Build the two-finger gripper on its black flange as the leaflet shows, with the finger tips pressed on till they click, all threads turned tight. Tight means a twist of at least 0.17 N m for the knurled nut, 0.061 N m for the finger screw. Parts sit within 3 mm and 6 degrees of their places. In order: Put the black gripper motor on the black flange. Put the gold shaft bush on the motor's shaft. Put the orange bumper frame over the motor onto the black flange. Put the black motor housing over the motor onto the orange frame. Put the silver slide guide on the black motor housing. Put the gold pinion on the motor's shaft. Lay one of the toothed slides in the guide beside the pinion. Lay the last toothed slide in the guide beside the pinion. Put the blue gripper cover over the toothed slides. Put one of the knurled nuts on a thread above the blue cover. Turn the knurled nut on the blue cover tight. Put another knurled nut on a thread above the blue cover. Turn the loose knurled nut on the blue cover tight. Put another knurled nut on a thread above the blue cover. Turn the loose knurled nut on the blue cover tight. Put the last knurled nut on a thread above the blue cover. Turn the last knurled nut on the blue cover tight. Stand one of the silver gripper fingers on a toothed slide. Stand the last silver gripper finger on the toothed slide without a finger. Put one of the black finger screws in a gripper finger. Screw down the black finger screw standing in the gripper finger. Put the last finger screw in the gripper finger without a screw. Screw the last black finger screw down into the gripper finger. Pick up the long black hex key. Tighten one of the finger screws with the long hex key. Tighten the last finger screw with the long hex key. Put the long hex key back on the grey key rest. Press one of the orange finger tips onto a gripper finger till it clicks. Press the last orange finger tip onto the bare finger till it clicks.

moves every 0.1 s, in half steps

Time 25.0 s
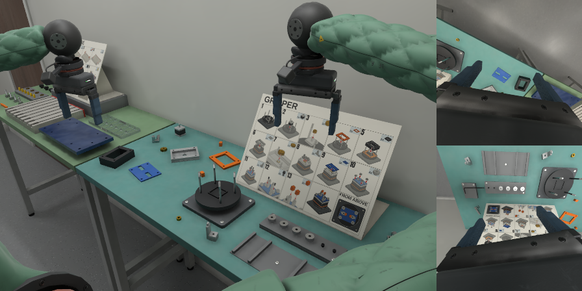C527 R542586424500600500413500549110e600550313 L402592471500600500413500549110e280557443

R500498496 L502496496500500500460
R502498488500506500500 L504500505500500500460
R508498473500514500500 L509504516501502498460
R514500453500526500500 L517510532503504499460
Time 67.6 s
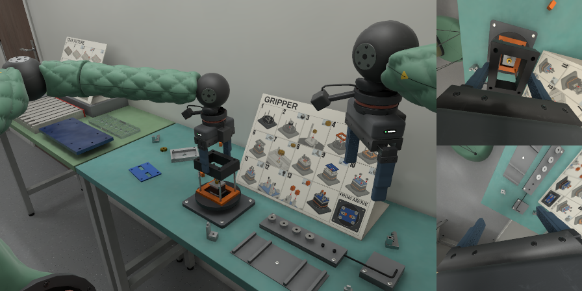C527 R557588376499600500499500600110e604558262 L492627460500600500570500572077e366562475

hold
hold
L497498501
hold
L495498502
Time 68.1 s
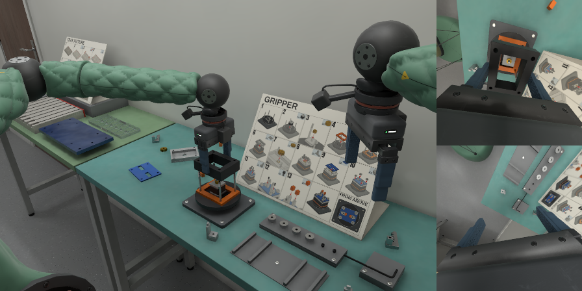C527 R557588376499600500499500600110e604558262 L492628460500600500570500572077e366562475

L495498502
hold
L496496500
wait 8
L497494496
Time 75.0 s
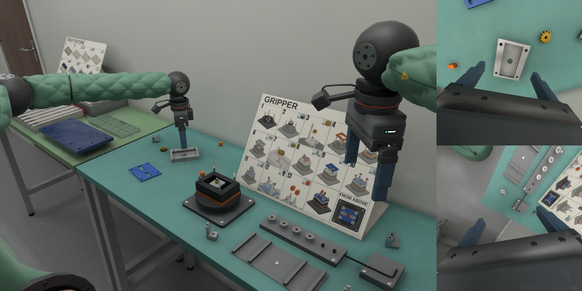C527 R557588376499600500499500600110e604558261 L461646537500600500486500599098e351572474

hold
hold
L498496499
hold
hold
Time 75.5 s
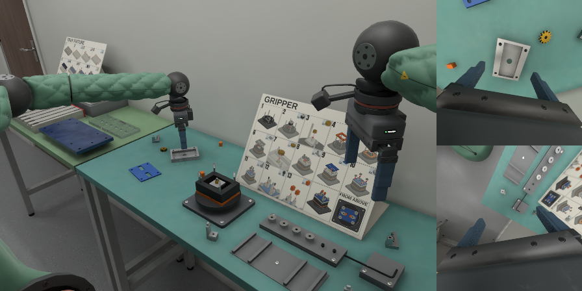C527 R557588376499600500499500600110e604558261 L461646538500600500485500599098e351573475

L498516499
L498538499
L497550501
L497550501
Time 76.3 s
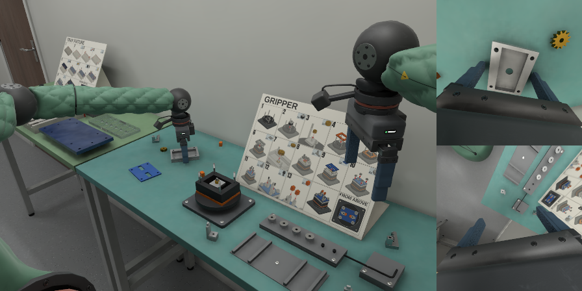C527 R557588376499600500499500600110e604558261 L461661538500600500485500599098e353579475

hold
L498496499500500500460
L498496499500500500460
L498496499500500500460
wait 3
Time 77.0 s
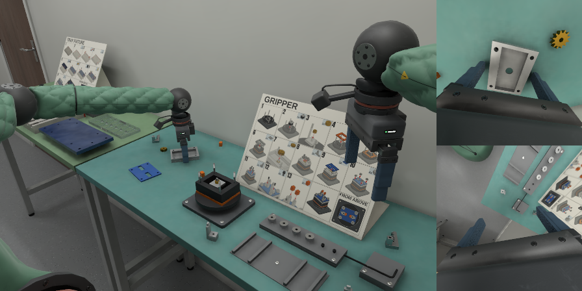C527 R557588376499600500499500600110e604558261 L461660538500600500485500599092e353579475

L496498498500500500460
L496498498500500500490
L498498499500500500490
L498498499500500500490
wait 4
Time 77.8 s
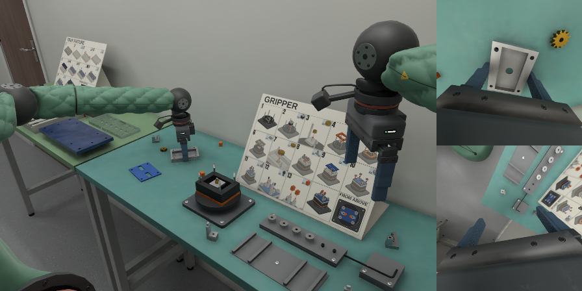C527 R557588376499600500499500600110e604558261 L461660538500600500485500599078e353579475

L496488500
L496476500
L498460499
L499448497
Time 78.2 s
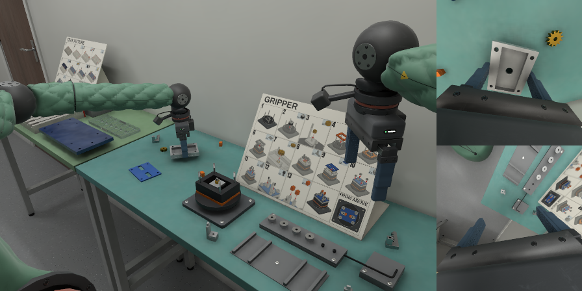C527 R557588376499600500499500600110e604558261 L461655538500600500485500599078e352577475

L500436491500502500500
L502432485500506500500e513474501
Re501498514 L509432471500510500500e511472501
L515440451500516500500e509480500
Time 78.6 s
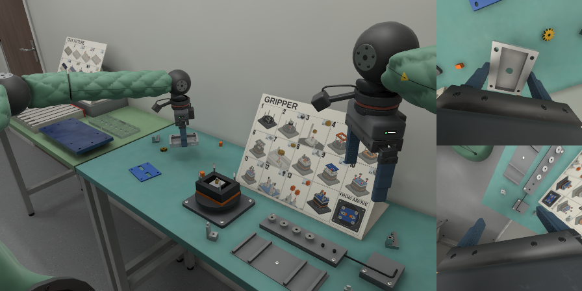C527 R557588376499600500499500600110e604559261 L463642533500600500491500600078e351571474

R496494500501500498500 L523450433500522500500e509484500
L528464415500528500500e515492502
R498496499 L534466405500532500500e520488502
R498496499 L538470393498536499500e520492502
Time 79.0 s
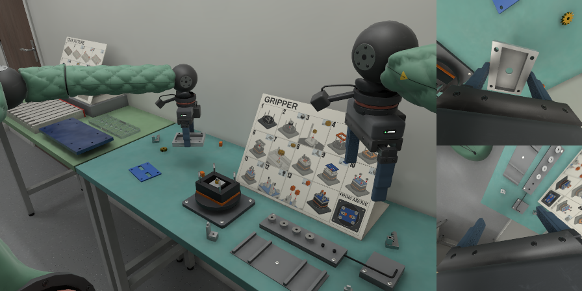C527 R557588376500600500499500600110e604557261 L470634515500600501513499599078e350566474

L540472390498536499500e524494502
L541472388500538500500e533492502
L541470388500538500500e537492502
L539470391498536499500e542494503
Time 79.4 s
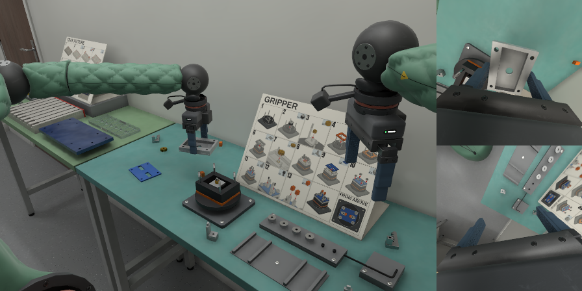C527 R557588376500600500499500600110e604557261 L478629494500600501537499593078e353563474

L539472389497538501500e545490502
L537474392499536502500e549494502
L534478400500532500500e552496501
L530488416498528499500e543498501
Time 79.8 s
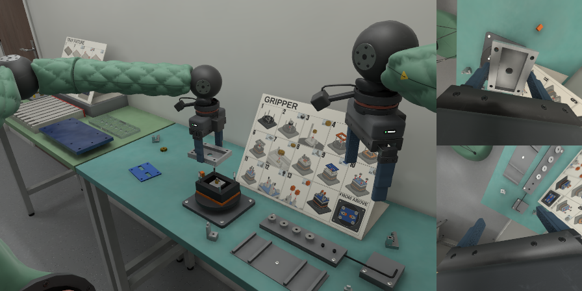C527 R557588376500600500499500600110e604557262 L488624469500600501562500579078e361560474

L520498438498522499500
L514506453500516500500
L507516472500508500500
L502518485498504499500
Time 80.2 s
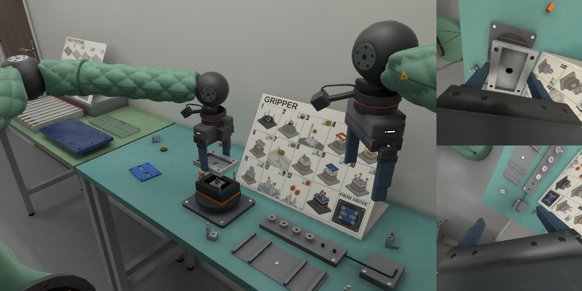C527 R557588376500600500499500600110e604557262 L491627460500600500569500572078e366561474

L498516495
L498510499
L498504499
hold
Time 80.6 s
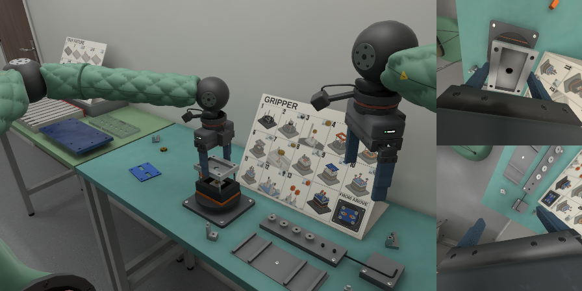C527 R557588376500600500499500600110e604557262 L492630460500600499570500572078e366563475

hold
hold
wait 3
L496502500
L496506500
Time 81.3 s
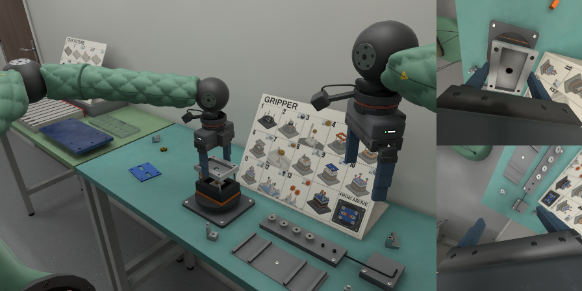C527 R557588376500600500499500600110e604557262 L491631460500600500570500572078e366563475

L497506501
L498502499
L498502499
L496502498
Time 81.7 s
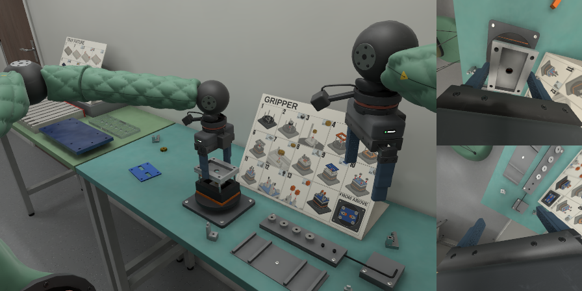C527 R557588376500600500499500600110e604557262 L492632460500600500570500572078e366564475

L496500498
hold
hold
L498510499
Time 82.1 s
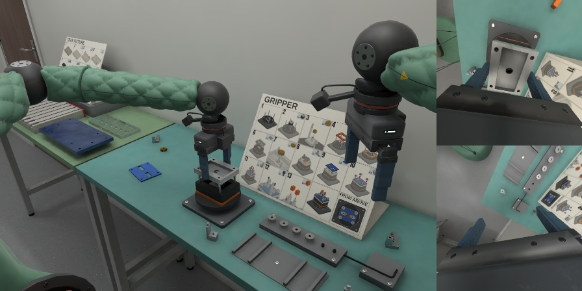C527 R557588376500600500499500600110e604557262 L492633460500600500570500572078e366565475

L498524499
L496528500e511518501
L496524500e513512501
L498518499
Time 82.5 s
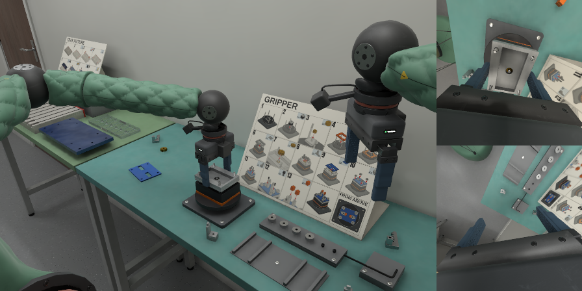C527 R557588376500600500499500600110e604557262 L491639460500600499570501572078e367567475

L498512499
hold
hold
L496498500500500500511
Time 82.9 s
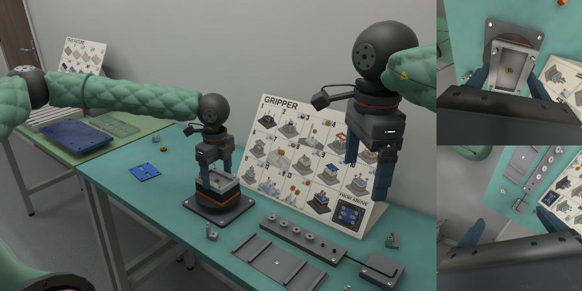C527 R557588376500600500499500600110e604557262 L492640460500600500570500572078e367568475

hold
hold
L498498499
L498496499
L498486499
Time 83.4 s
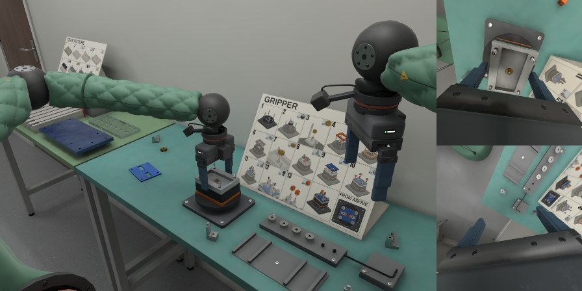C527 R557588376500600500499500600110e604557262 L491640460500600500570500572089e367568475

L496474498
L496460498
L497450501501498498500
L491446511501494498500
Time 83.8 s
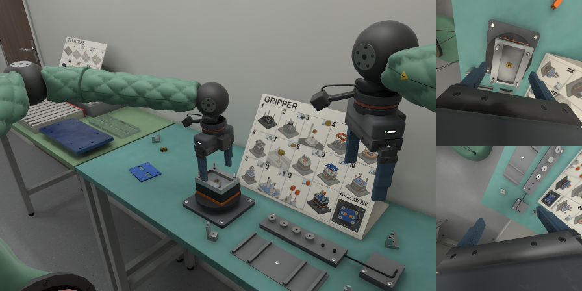C527 R557588376500600500499500600110e604557262 L491633460500600500569500572089e366565475

L483450523500490500460e492480498
L472464542500484500460e483482498
L465482559500478500460
L453500577500470500460
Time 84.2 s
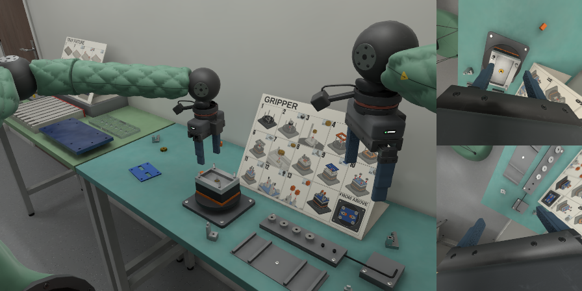C527 R557588376500600500499500600110e604557262 L485626471500600500558500581052e360561474

L446516589500464500481
L441526598500462500500e462520499
L439530603500460500500e464518499
L441528602500460500500e473520499
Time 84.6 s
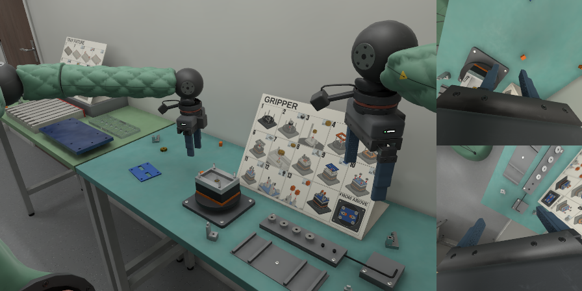C527 R557588376500600500499500600110e604557262 L473632492500600499532500595044e349564474

L439530606502458501500e478524499
L438530605502458501500e476524498
L439528603501458498500e482524499
L438528605501458498500e493520501
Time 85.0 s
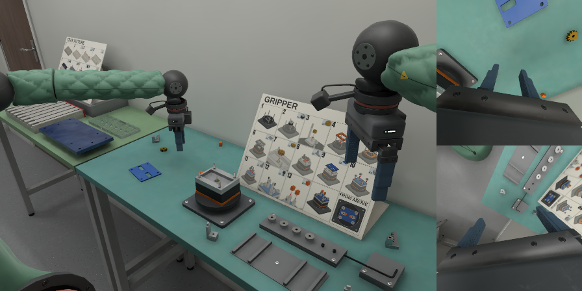C527 R557588376500600500499500600110e604557261 L462638513500600500505500600044e341568473

L439530603502460501500
L440530604502460501500
L442528601502460501500
L445530591502464501500e518522505
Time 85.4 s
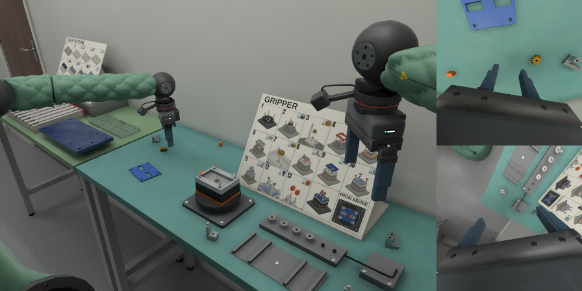C527 R557588376500600500499500600110e604558261 L447646538499600500471500596044e339572473

Re502498513 L452530579501468498500e522520505
L461526563501474498500
L470524545502482501500
L485510528502490501500
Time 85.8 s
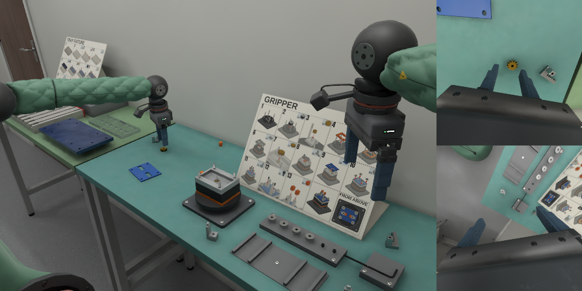C527 R557588376500600500499500600110e604558261 L440652550500600500455500589044e340575473

L491510513502494501500
L495504504
hold
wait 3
L499498497
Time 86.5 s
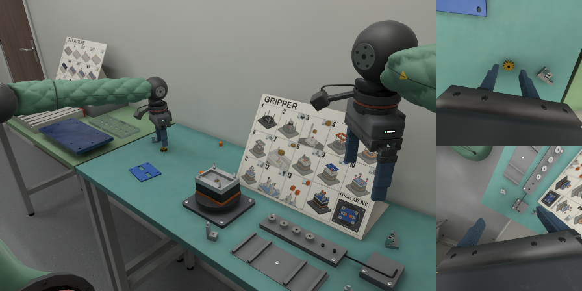C527 R557588376500600500499500600110e604558261 L439653552499600500454500589044e341576473

hold
L499496497
hold
hold
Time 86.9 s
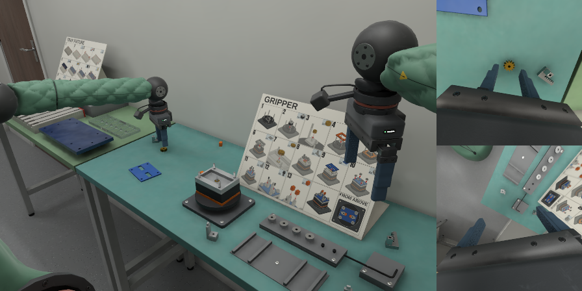C527 R557588376500600500499500600110e604558261 L439653551499600500454500589044e341576473

L498514499
L500530500
L500534500
L499528497499500497500
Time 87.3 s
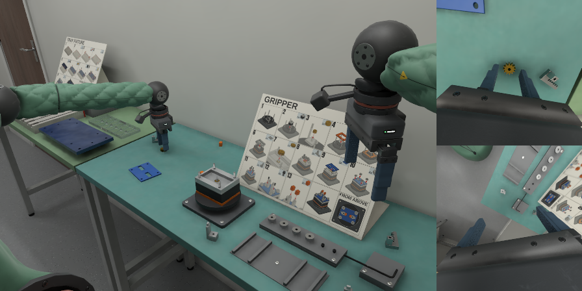C527 R557588376500600500499500600110e604558261 L440659552499600500454500589044e342579473

L496514498
L496502498
hold
L498496499502500501460
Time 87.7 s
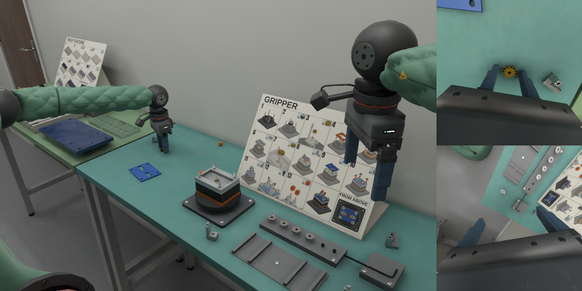C527 R557588376500600500499500600110e604558261 L439661551500600500454500589044e342580473

L498498499500500500460e521498503
L498498499500500500460e521500503
L498496499500500500462
hold
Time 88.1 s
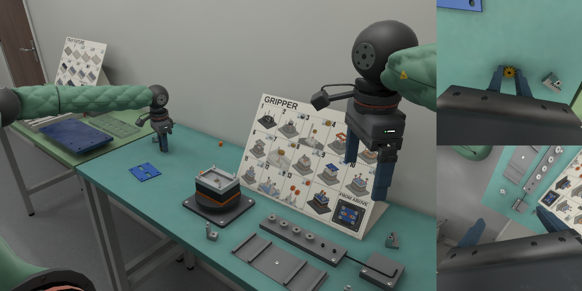C527 R557588376500600500499500600110e604557261 L440661552500600500454500589026e342579473

hold
hold
hold
L498488499
L499480497
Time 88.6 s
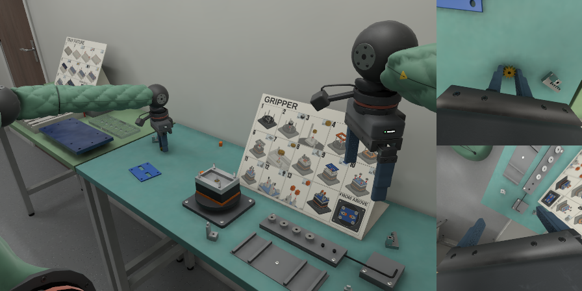C527 R557588376500600500499500600110e604557261 L440660552500600500454500589025e342579473

L503472490
L509466480
L519456462
L527454446
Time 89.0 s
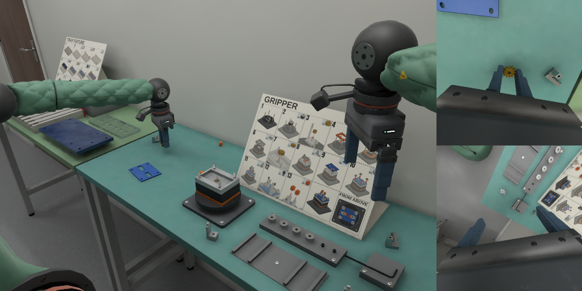C527 R557588376500600500499500600110e604557261 L443652546500600500454500589025e340576473

L539456425500498500500e511482501
L546460413e514480503
Re502500513 L555460400e519482503
L559462393498498499500e523488504
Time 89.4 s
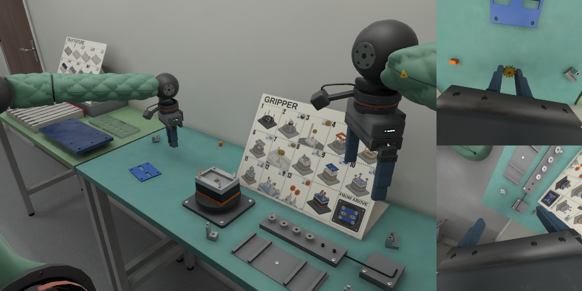C527 R557589376500600500499500600110e604556261 L454644526500600501453499588025e340570473

L558466390e528492504
L559458393498498499500e534484505
L557464392e545490506
L559460393499498502500e547484505
